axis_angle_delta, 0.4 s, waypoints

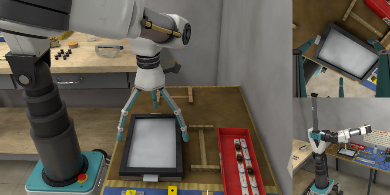R 414 -165 754, 0 2 -100, 1 -100 -2, 175, tips 0 -105 195, 91 53 195, -90 52 195. Camera 483 -774 1234, -12 84 -52, 99 9 -7

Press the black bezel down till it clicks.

position: 0.0 0.0 0.0; gripper: 16.8; thumb: 0.0 1.4 0.4; index: -1.3 -0.8 0.4; middle: 1.3 -0.8 0.4
